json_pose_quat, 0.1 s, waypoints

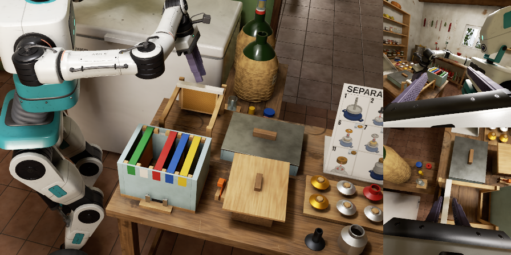R 556 -53 966, 32 -16 -93, -43 -90 0, 32. L 360 233 1214, -4 -100 -7, -92 1 40, 128. Base. Camera 278 -1282 1822, 15 74 -66, 98 -17 3
{"right": {"position": [0.556, -0.053, 0.966], "rotation": [0.042, 0.960, -0.214, 0.177], "gripper": 0.032}, "left": {"position": [0.360, 0.233, 1.214], "rotation": [0.579, 0.603, -0.414, 0.360], "gripper": 0.128}, "base": [0.000, 0.000, 0.000]}

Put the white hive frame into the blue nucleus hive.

{"right": {"position": [0.557, -0.053, 0.954], "rotation": [0.040, 0.960, -0.213, 0.179]}, "left": {"position": [0.360, 0.232, 1.215]}, "base": [0.001, 0.000, 0.001]}
